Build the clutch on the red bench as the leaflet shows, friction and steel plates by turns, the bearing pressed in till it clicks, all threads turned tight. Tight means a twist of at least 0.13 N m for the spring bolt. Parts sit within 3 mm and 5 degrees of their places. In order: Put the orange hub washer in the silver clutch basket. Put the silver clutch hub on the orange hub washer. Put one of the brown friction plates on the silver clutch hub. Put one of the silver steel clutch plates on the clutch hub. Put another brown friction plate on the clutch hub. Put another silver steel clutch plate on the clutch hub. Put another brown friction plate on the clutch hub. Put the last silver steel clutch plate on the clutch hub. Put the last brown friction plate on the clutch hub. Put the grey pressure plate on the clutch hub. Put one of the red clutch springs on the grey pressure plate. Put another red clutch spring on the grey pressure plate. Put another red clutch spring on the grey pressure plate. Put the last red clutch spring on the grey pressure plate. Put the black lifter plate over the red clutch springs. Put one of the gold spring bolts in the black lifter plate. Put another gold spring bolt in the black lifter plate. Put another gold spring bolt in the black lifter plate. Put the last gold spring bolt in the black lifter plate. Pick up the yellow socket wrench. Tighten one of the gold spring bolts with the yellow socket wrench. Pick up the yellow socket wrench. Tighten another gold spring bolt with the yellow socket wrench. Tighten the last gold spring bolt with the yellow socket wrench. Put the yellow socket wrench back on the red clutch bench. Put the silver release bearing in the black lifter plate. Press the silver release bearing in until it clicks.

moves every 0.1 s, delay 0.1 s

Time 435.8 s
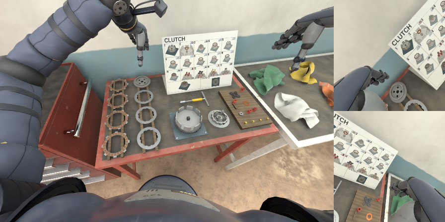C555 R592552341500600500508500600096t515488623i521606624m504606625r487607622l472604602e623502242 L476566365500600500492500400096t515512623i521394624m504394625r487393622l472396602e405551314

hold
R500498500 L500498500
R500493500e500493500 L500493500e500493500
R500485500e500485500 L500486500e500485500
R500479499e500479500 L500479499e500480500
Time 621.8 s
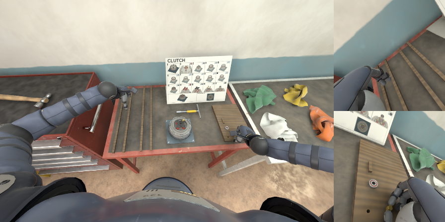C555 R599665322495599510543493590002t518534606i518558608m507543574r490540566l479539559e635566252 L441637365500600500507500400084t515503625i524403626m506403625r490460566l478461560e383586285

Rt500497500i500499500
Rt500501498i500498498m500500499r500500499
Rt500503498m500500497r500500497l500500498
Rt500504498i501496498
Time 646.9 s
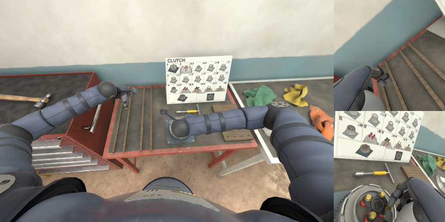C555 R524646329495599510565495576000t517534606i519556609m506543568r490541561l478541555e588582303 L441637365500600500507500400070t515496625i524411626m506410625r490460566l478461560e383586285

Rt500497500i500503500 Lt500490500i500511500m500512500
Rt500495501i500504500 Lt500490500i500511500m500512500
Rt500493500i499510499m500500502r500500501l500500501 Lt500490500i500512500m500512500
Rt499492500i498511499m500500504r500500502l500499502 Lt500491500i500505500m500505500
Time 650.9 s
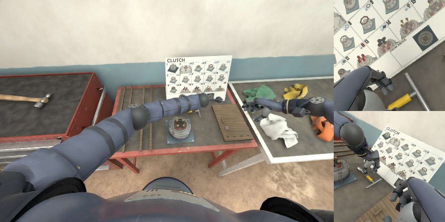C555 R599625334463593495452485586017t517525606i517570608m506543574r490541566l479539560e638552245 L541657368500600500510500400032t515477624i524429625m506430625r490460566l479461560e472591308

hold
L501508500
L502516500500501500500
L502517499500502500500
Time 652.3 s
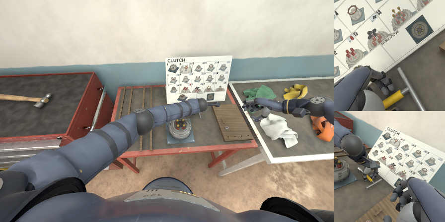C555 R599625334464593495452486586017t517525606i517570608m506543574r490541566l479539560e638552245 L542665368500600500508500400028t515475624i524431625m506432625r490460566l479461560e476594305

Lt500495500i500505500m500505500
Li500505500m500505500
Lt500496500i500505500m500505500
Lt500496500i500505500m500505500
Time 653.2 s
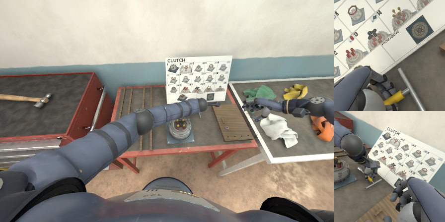C555 R599625334464593495452486586017t517525606i517570608m506543574r490541566l479539560e638552245 L542665368500600500508500400012t515467624i524440625m506440625r490460565l479461559e476594305

Lt502481493r500500497
Li499510497m499509496r500500497l501499497
Lr500500497
Lr500500497l500500498
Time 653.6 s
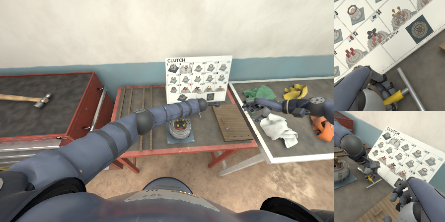C555 R599625334464593495452486586017t517525606i517570608m506543574r490541566l479539560e638552245 L542666368500600500508500400010t515466624i524441625m506440625r490460561l479460555e476594304

Lr500500497l500500498
Rt500495501i500504500 L500498500
Rt498488505i498512505 L500492499r500499498l500499498
Rt498485512i498519516 L499484499500500499500
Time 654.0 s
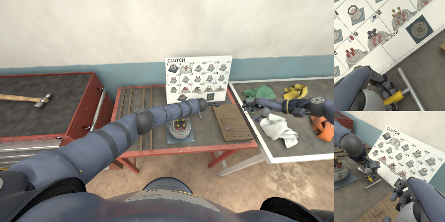C555 R599625334464593495452486586024t516519608i516575609m506543574r490541566l479539560e638552245 L542664368500600500508500400010t515466624i524441625m506440625r490460558l479460553e475594305

Rt499486515 L497478498499501497500
Ri500507508 L495474496498503494500r499499499l500499499e470492516
L491472492497504489500e457490520
L487470488495505486500e448494516
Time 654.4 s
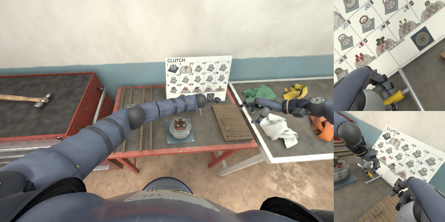C555 R599625334463593495452485586046t515505623i515590624m506543574r490541566l479539560e638552245 L541654366509600498504497400010t515466624i524441625m506440625r490459557l478458552e463591311

Rt500499501 L485468486494506484500r500498499l500500499e447499510
L486467486494507483500e449500505
L487467485495507482500e452501501
L487467485495506482500e457506495
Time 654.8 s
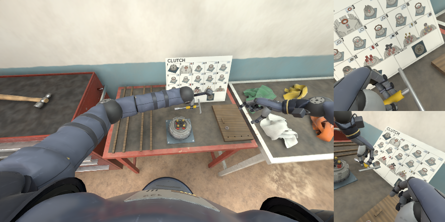C555 R599625334464593495452486586047t515504624i515589624m506543574r490541566l479539560e638552245 L536640360532594489493490401010t515466624i524441625m506440625r490457556l478458551e442591314

L487467486494506483500e461506492
R498500500 L487468487494507483500e463503492
R489498502 L487468487494507483500e465501492
R477495504 L487470486494507483500e467501491
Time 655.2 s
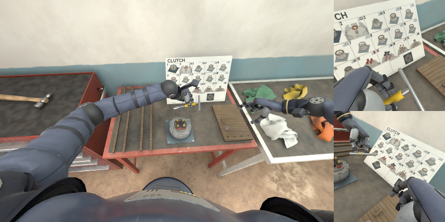C555 R597625334464593495452486586047t515504624i515589624m506543574r490541566l479539560e638552245 L531626353552582478481486403010t515466624i524441625m506440625r490457556l478458551e426593310

R465493506 L488475486495507483500e469501489
R457492508 L488480487495506482500
R453491509 L488486488494506482500
R453490509 L488491488494507483500
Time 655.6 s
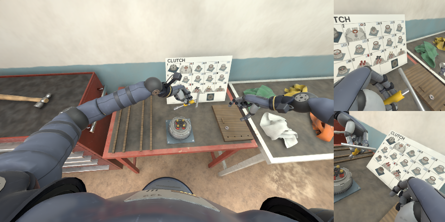C555 R578621338464593495452486586047t515504624i515589624m506543574r490541566l479539560e637551251 L526616346570562465467485407010t515466624i524441625m506440625r490457556l478458551e414594305

R453490509 L489495489495507483500
R453491508 L490498489495506483500
R454491508 L490499489494506483500
R457491508e488490529 L490499488494507483500
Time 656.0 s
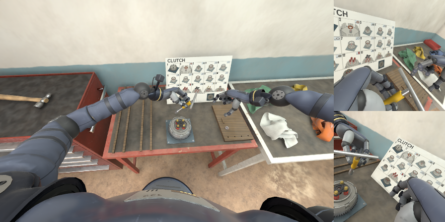C555 R561618341464593495452486586047t515504624i515589624m506543574r490541566l479539560e633546263 L523615342578543455456487411010t514466624i524441625m506440625r490457556l478458551e407599298

R466493506e491495521 L490499488495507483500
R477495504 L491500488495506483500
R489497502 L492499488495506483500
R497499500 L492499488495506483500
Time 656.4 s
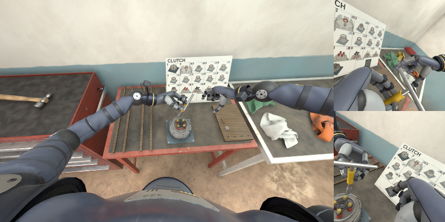C555 R550616343464593495452486586047t515504624i515589624m506543574r490541566l479539560e630544270 L518614336582516444445494417010t514466624i524441625m506440625r490457556l478458551e408609288

L492499488496506485500
L493501488496505487500
L492505488497503491500
L492507488
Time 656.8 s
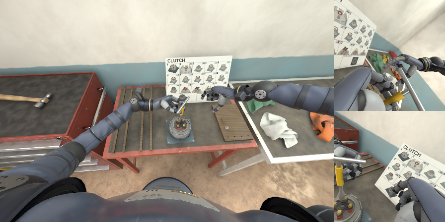C555 R550616343464593495452486586047t515504624i515589624m506543574r490541566l479539560e630544270 L515614331580501440440500420010t514466624i524441625m506440625r490457556l478458551e411616280

L494505492500501499500
hold
hold
hold
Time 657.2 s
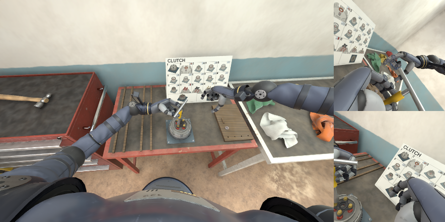C555 R550615343464593495452486586047t515504624i515589624m506543574r490541566l479539560e630544270 L514615329579500439439500421010t514466624i524441625m506440625r490457556l478458551e411617278

L501502500498503500500
L500503500497505500500
L500503501497505500500
L501503502497504500500
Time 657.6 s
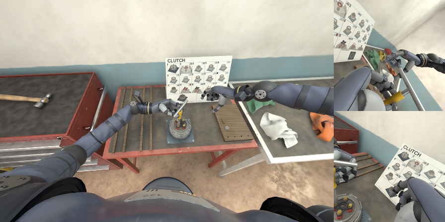C555 R550616343464593495452486586047t515504624i515589624m506543574r490541566l479539560e630544270 L514616329576498435435498424010t514466624i524441625m506440625r490457556l478458551e412617280

L501502501498503500500
hold
hold
L499501500
L499502500
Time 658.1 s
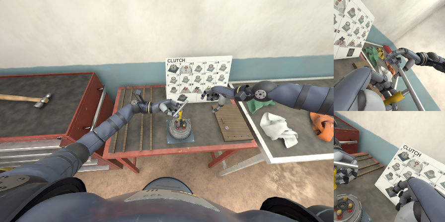C555 R550615343464593495452486586047t515504624i515589624m506543574r490541566l479539560e630544270 L514617330574497433433496426010t514466624i524441625m506440625r490457556l478458551e413617281

L499502500
Le497498501
L500501500
L500502500500502500500
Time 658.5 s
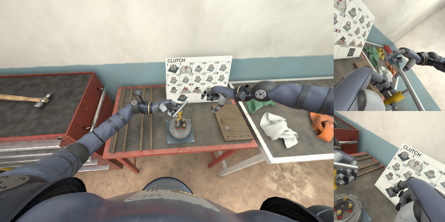C555 R550615343464593495452486586047t515504624i515589624m506543574r490541566l479539560e630544270 L513618330574497433433496426010t514466624i524441625m506440625r490457556l478458551e413616281

L501502500500505500500
L501502501501506500500
L501502501501506500500
L501501501500506500500
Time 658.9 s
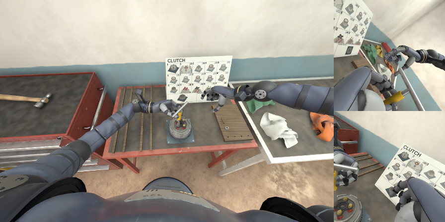C555 R550615343464593495452486586047t515504624i515589624m506543574r490541566l479539560e630544270 L514619330570497428428497430010t514466624i524441625m506440625r490457556l478458551e416615284

L500501500500505500500t504481493i498510496
L500502500500504500500
hold
hold
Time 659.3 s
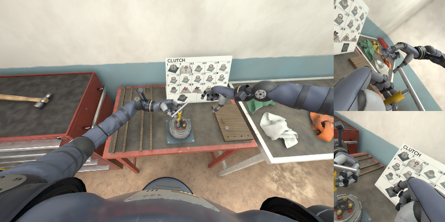C555 R550615343464593495452486586047t515504624i515589624m506543574r490541566l479539560e630544270 L514619330564497424424497436010t515466624i524441625m506441625r490457556l478458551e418615287

hold
R495492497498499496500e498494503 Lt501490497i499505498m500504498
R491484493496499492500e496488505 Lt499500500i500501500m500501500
R486476490494499488500e492481510 Lt500501500i500499500m500499500
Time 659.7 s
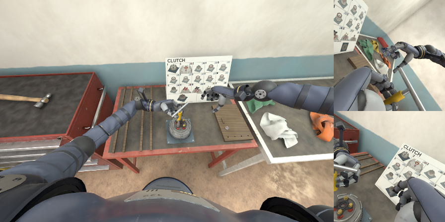C555 R549613342467594493451489586047t515504624i515589624m506543574r490541566l479539560e629542271 L514619330564497424424497436011t515467624i524441625m506440625r490457556l478458551e418615287

R484472487493500485500e488473513 Lt500502500i500497500m500497500
R481470484493499483500e482466517 L502500497501500500500t500502500i500497500
R478473481493499484500 L504500494502500500500m500498500
R474482476494499486500 L505500492503500500500i500498500r500501502l500501502
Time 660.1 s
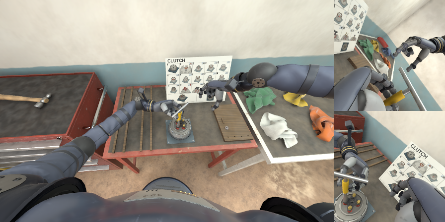C555 R543602335488598484450508586047t515504624i515589624m506543574r490541566l479539560e622529278 L514620329564498423423497436017t515470624i524438625m506437625r490457556l478458551e418615286

R470491471495499489500 L504500493503500499500m500499500r500501504l500501503
R469497469496499491500 L503499496m500499500r500503505l501502506
R469499469497499492500 L501499499r500501506l501501504
R469500469497499492500e467479521 Lr500500504l500500503
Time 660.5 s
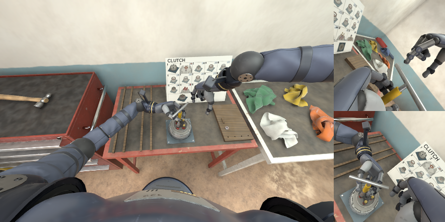C555 R529598321505597477451523584047t515504624i515589624m506543574r490541566l479539560e611520286 L516620327564500423423500436019t515470624i524436625m506436625r490460562l478460556e418616286

R470500470496499493500e464479520 Lr500499503l500500502
R475500475497500494500 Lr500500502
R481500482498500496500 Li499499500l501500501
R490500490499500498500 Lr500501501l501500501
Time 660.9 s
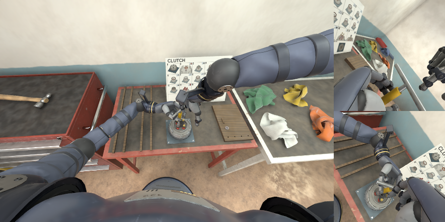C555 R520598311514595474453530583047t515504624i515589624m506543574r490541566l479539560e598513293 L516620327564500423423500436019t515470624i524436625m506436625r490459565l478460558e419616285

Lr500501501
hold
Ll500501501
Lt501494500i498508500m498507500r500504503
